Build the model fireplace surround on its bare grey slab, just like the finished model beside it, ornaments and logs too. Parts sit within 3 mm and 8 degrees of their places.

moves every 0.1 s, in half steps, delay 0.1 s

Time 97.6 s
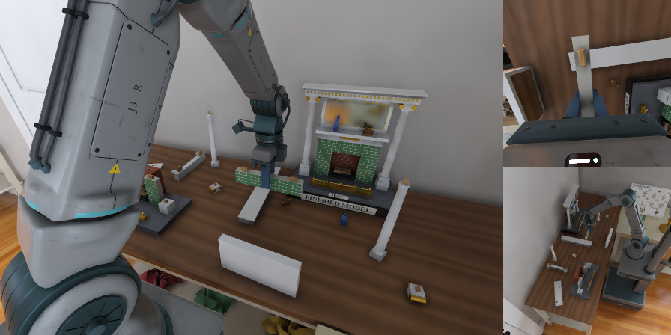C532 R508600387501600500539500592020e479487326

R390472531
R390480531
R390488531
R388494532
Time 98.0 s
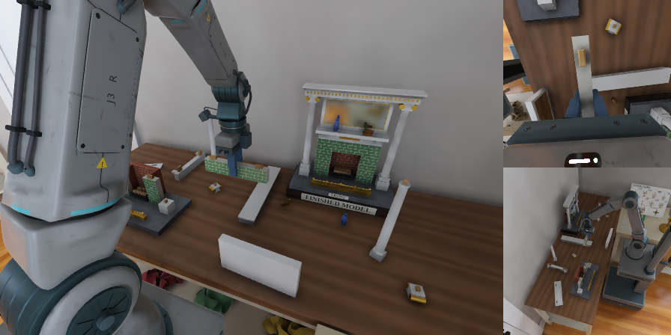C532 R486595393501600499539500592020e469484325

R388498532
R388500532
R388502532502502499500
R388504532
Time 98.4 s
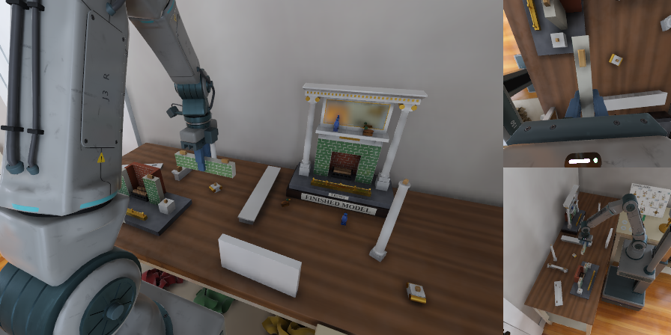C532 R462595399500600499539500592020e462484328

R387504530
R387504530
R388506532
R388506532
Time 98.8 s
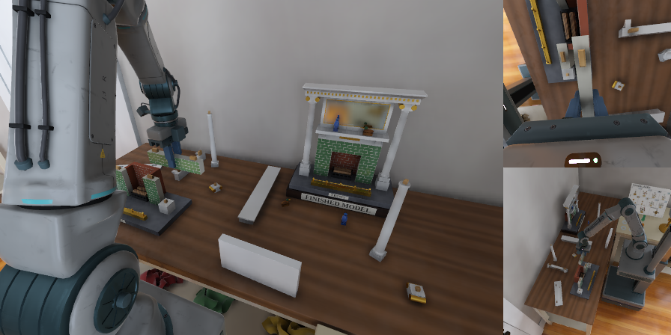C532 R439596406501600500540500592020e455486334

R393506530
R401506527
R423504522
R444504516
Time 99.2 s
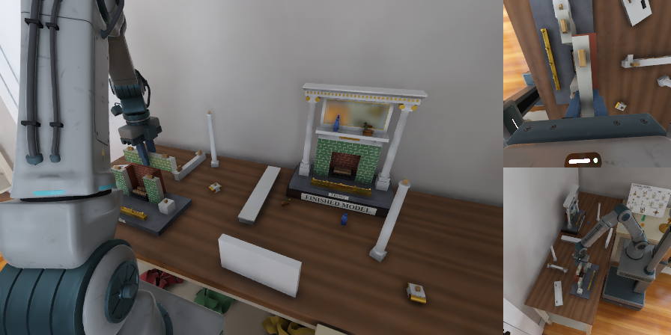C532 R418597411501600500540500592020e447490342

R473500507
R490500502
hold
hold
R488500492501500502500
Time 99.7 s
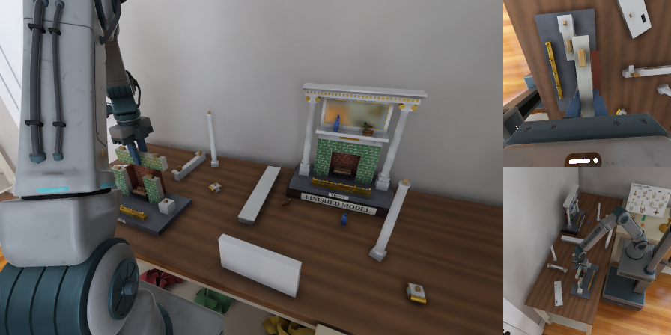C532 R412598413501600500540500592020e444493345

R474502484501500504500
R467504481
R470506484
R481510490
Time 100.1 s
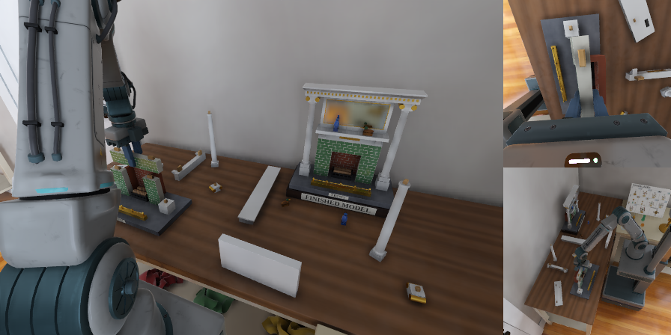C532 R408598410499600501540500592020e443492344

R491512493
R499514496
R500512500
R500512500
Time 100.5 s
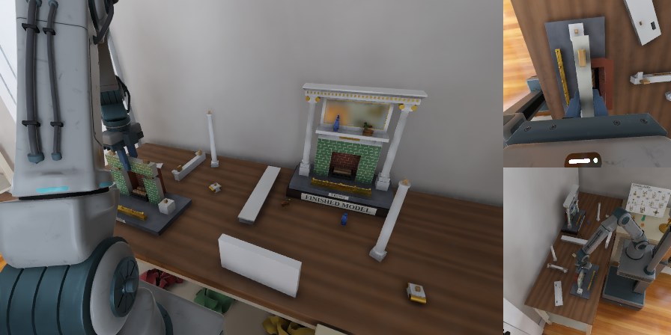C532 R405601409499600500540500592020e442493345

R500510500
R500510500
R500508500
R500506500
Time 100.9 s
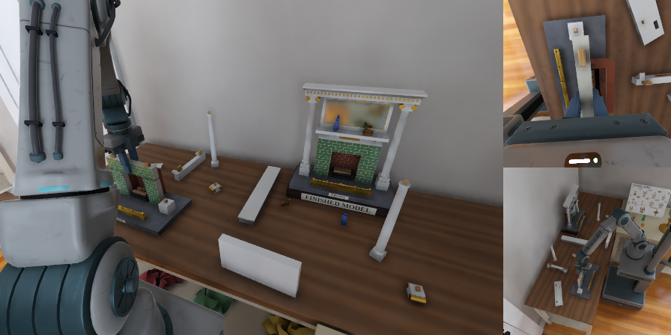C532 R405603409499600500540500592020e441493346

R500502500
hold
hold
R500502500501500502510
R500502500501500502508
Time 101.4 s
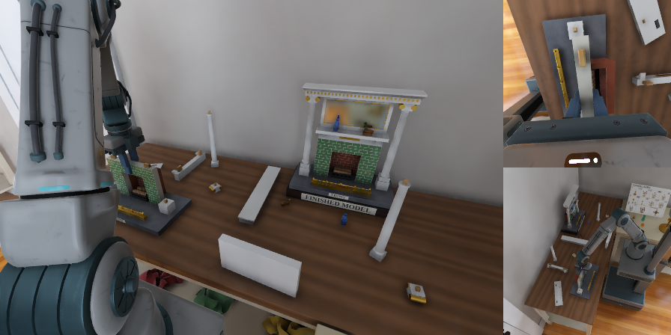C532 R405604409499600500540500592020e441494347

hold
hold
R500488500
R500470500
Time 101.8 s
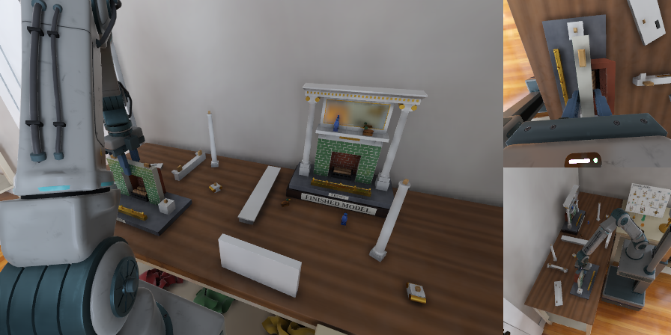C532 R405604409499600500540500592028e441494347

R503452501500502500500
R505444507500508500500
R509450518500518500500
R518466534499528498500
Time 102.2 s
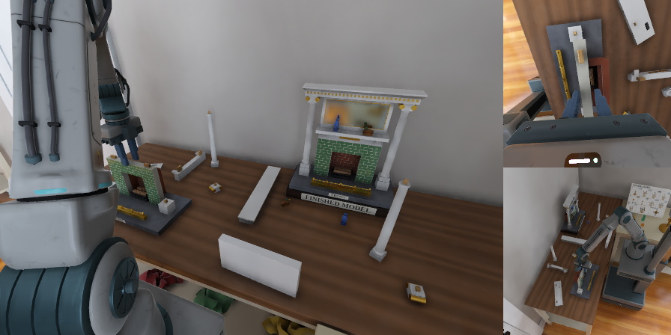C532 R406594410499600501543500590028e442491343

R525484546499534498500
R529496551500536500500
R530498553500538500500
R530498553500538500500
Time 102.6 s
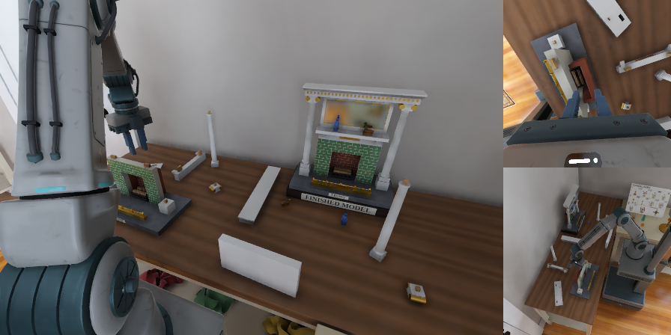C532 R411591419499600500563500578028e442493345

R529500555500538500503
R530502553500538500500
R532504552502538499500
R530508553502538499500
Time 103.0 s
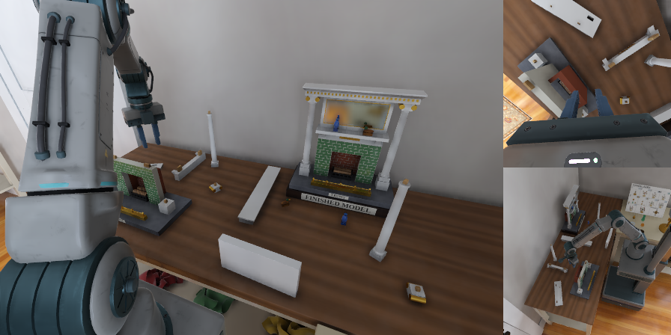C532 R417591430499600500582501557031e442498352

R527512552500538500505
R526518550500538500500
R526522548500538500500
R528526547502538499500
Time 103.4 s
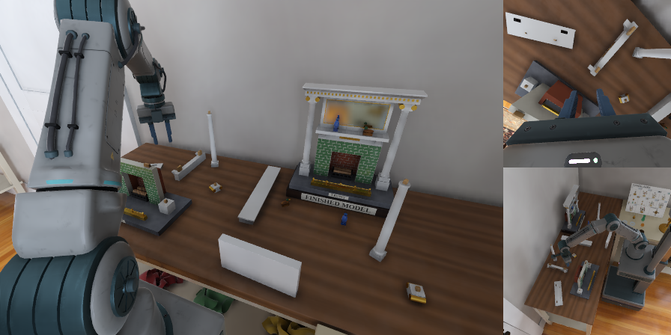C532 R423594441500600500594500533036e442504359

R525530546500538500500
R524534544500538500500
R523538542500536500500
R523540540502536499500
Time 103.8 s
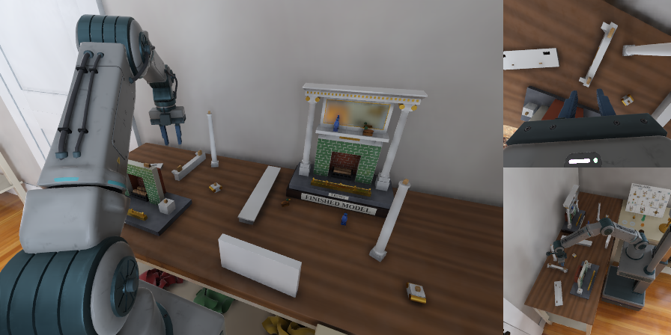C532 R428600450500600500600500506036e442513367

R519542537502538499500
R519542536500538500500
R517544532500536500500
R519544531500534500500
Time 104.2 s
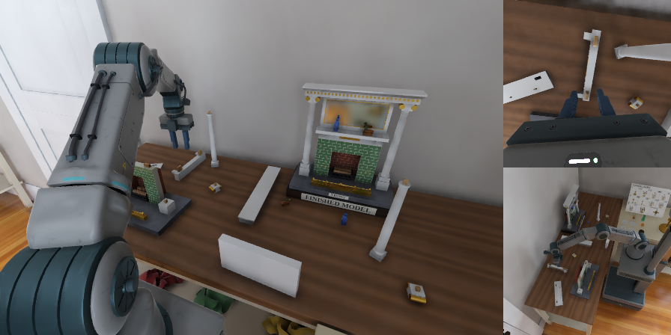C532 R432609458500600500598500480036e441524373

R515540526502528499500
R513536523502520499500
R509524516500512500500
R505512507
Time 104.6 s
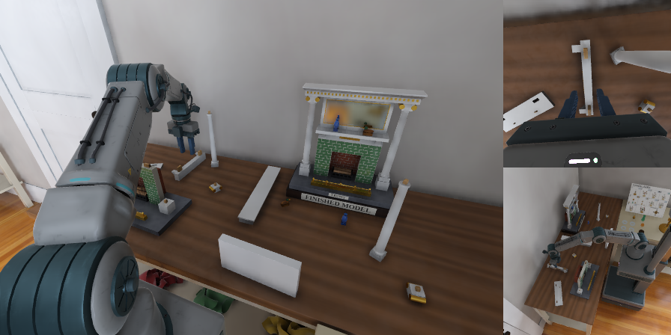C532 R435617463500600500593500463036e442534378

hold
hold
hold
R500524500502500499500
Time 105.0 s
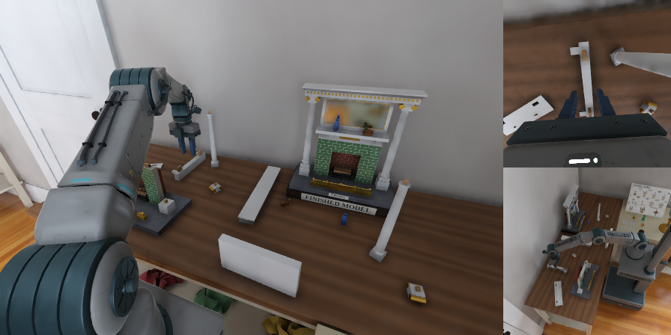C532 R435618463500600500592500461036e442536379

R502548499
R501562497
R500558500501500502500
R500548500
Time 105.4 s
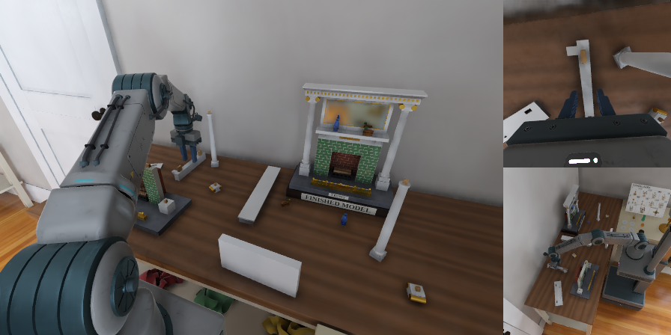C532 R435627463500600500592500461036e442539380

R500538500
R500522500
hold
hold
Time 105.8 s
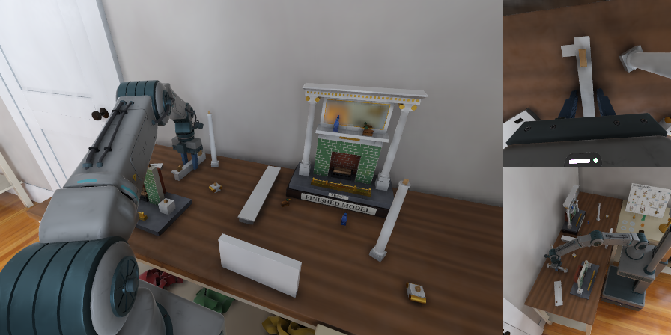C532 R435634464499600501592501461036e442543381

R502500499500500500464
hold
hold
hold
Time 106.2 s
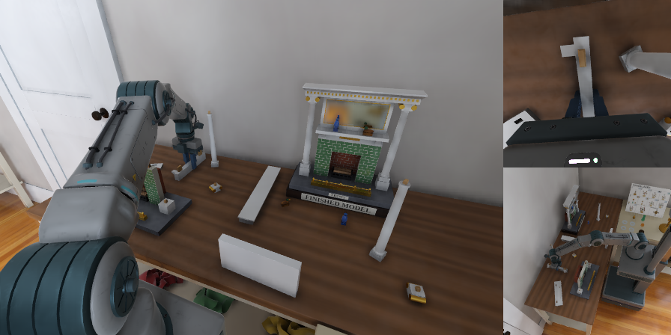C532 R435634463499600501592501461020e442543381

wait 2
R499482496499496498500
R501466491499488498500
R503454480500478500500
R506454467500470500500
R507456458498466501500
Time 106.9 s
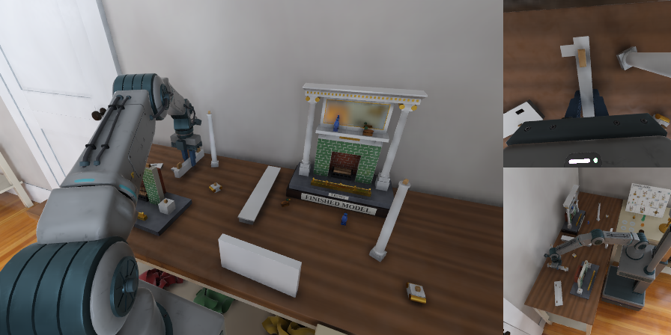C532 R435629462500600501595500469020e442537380

R506460450498464501500
R507462448498462501500
R508462445500462500500
R506462446500462500500
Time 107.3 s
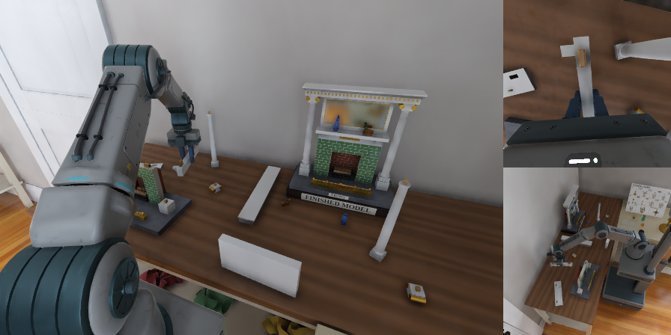C532 R437620452500600500600500494020e445523373

R504464447500462500500
R501462448497460499500
R497460449497462499500
R489458451498462501500
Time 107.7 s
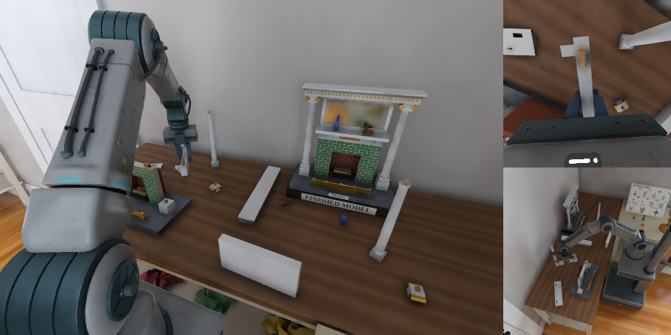C532 R438613441500600501598500522020e448511365

R483458453500462500500
R478458455500462500500
R473458459500462500500
R468458463498462501500
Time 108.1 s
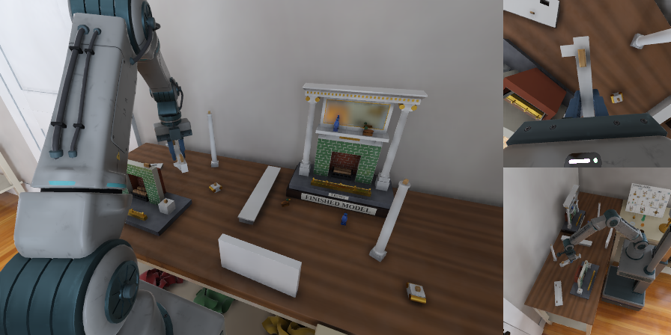C532 R434604431500600501588500547020e449502356

R461458468498462501500
R458458471500462500500
R455460473500462500500
R453462474500462500500
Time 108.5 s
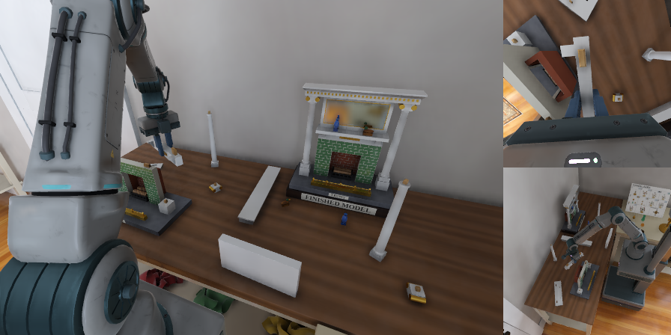C532 R427596425500600500572500569020e449496350

R453464474498462501500
R456472470498464501500
R461480466500466500500
R469492467500476500500
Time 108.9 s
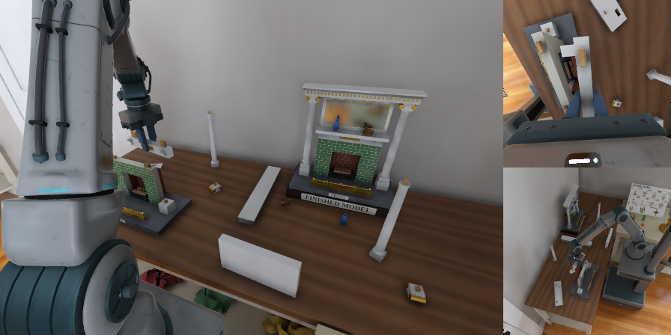C532 R418589419500600500551500586020e447492345

R475500471500486500500
R486504482500494500500
R494502491
hold
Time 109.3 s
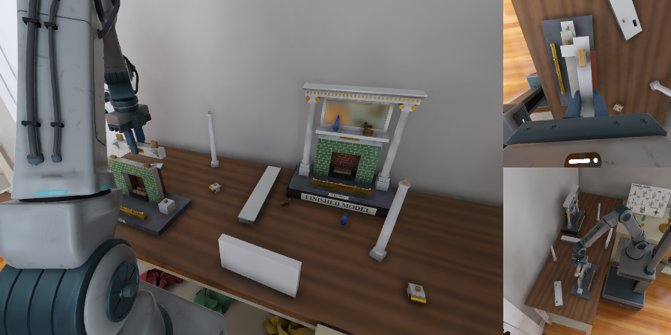C532 R412588413500600500540500592020e446490342

hold
R486500493501500502500
R472502485
R467504481
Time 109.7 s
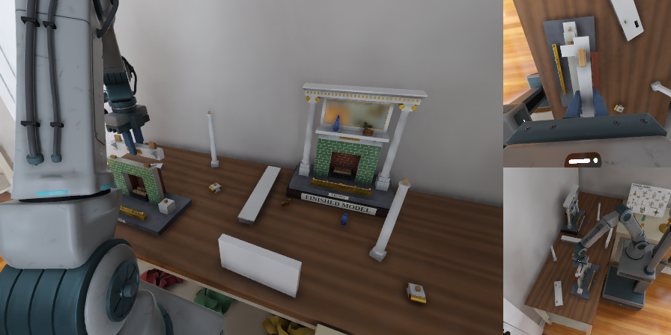C532 R411589412499600500540500592020e446490341

R472506483
R483510490
R491514495
R497514499
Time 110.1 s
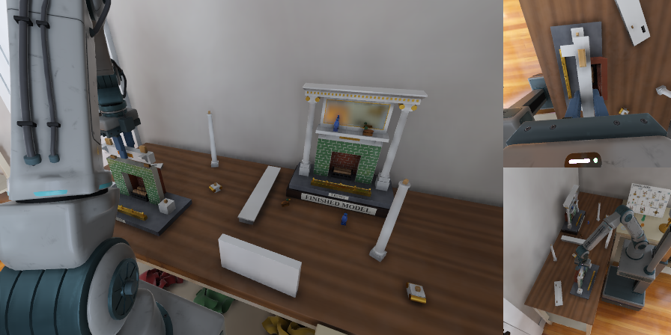C532 R406590409499600501540500592020e444490341

R500512500
R500510500
R500512500
R500512500
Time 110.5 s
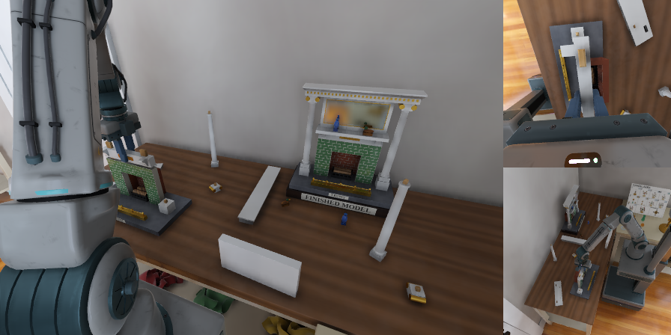C532 R405593409499600501540500592020e443490342

R500510500
hold
hold
R500502500500500500510
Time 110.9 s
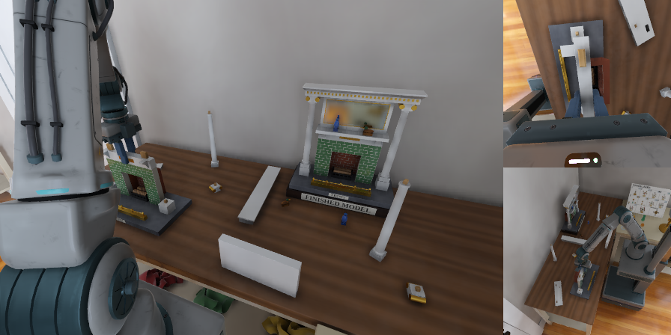C532 R405594409499600500540500592020e443491343

R500502500500500500509
hold
hold
R500490500
R500470500
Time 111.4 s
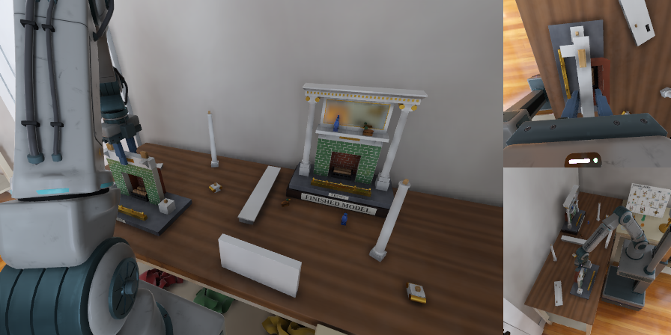C532 R405595409499600500540500592029e443491343

R497446508
R490426523
R479424545501498502500
R469440567502494506500
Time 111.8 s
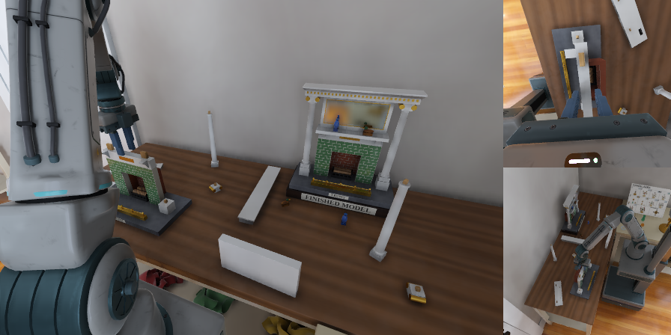C532 R404585411499600501540500592029e443489341

R461464585504486511500
R453486599505478517500
R450510600506474521521
R452536595507474523500
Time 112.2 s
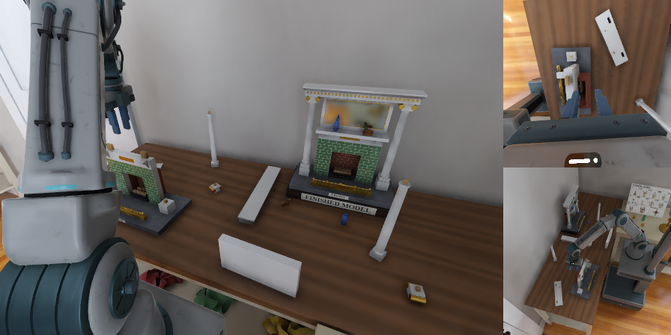C532 R397576427492600502531500595029e442496350

R454560585507472523534
R461578574505472524500
R463590564503472525500
R469596556502472525500
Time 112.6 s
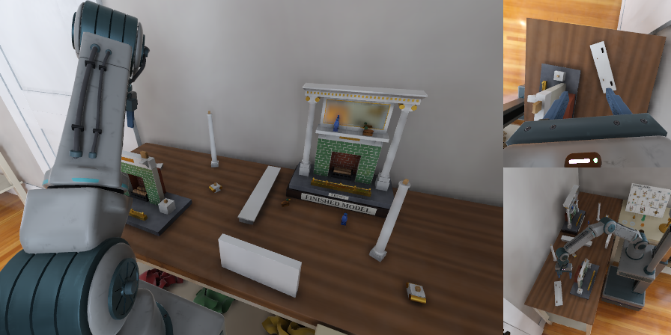C532 R387586445476597503512500599071e442513366

R472600548502476521500
R474602543500482517500
R476600538500488511500
R482598535
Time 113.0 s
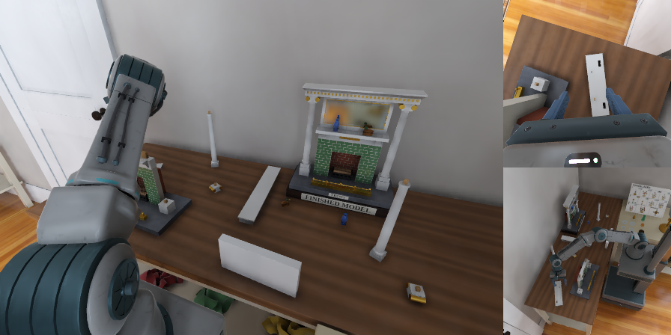C532 R382606455462592498495501600071e441535378

R486586529
R490564519503500501500
R494538513
R498516505
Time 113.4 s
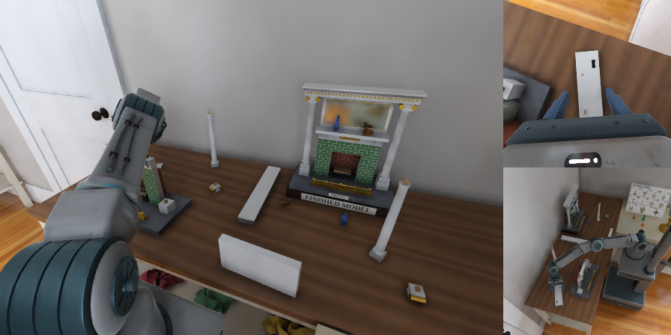C532 R378623461460591496493501600071e436553383

hold
hold
hold
hold
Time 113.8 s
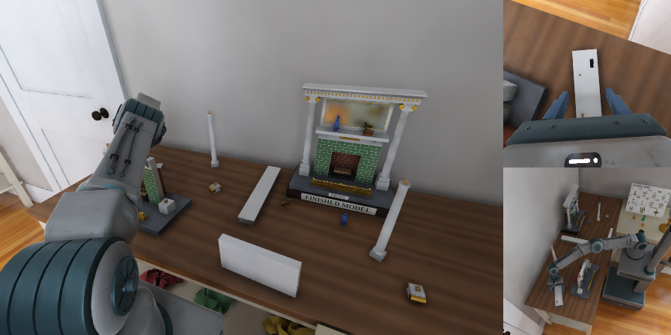C532 R378626462459591497493500600071e435555383

R503516501500502500500
R504532500499502503500
R504540499499502503500
R500532500
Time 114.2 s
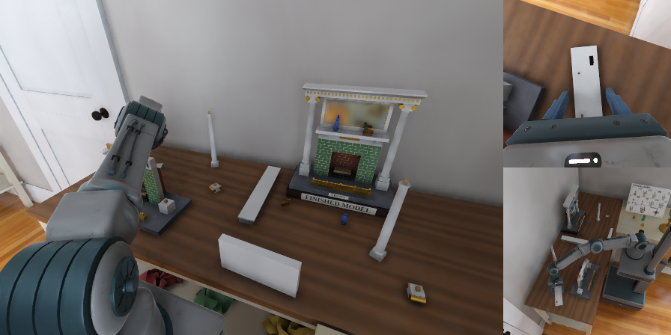C532 R379630462458591497494500600071e435557384

R499516498
R500506500
hold
R500500500500500500460
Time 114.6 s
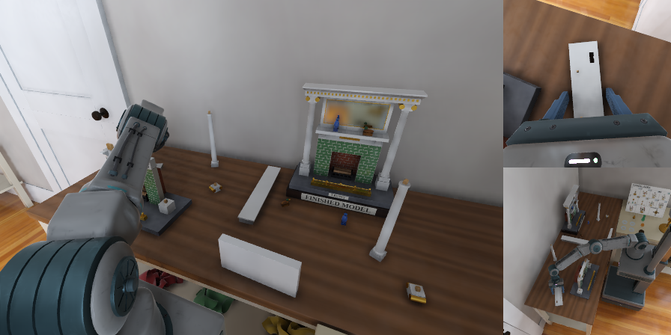C532 R379633462458591497494500600071e436559384

R500500500500500500460
R500500500500500500460
R500500500500500500490
R500500500500500500490
R500500500500500500490
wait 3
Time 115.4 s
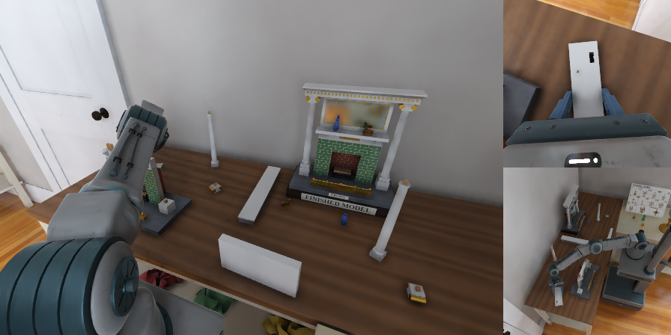C532 R379633462458591497494500600055e435559384

hold
R501482497
R504462494501502497500
R514440481501508497500
R525430466499514498500
R536422455500518500500
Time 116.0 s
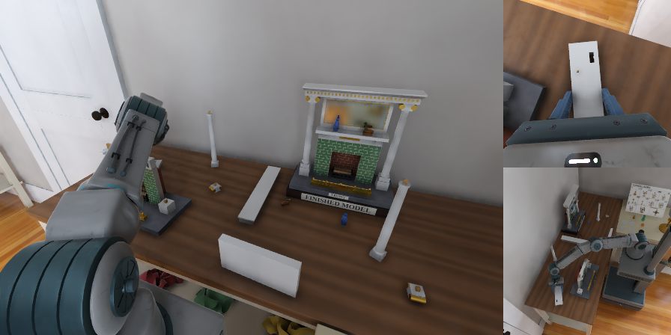C532 R379627460459591499496500600055e438551383

R539420448500518500500
R541422442500518500500
R541424440498518501500
R541424442498518501500
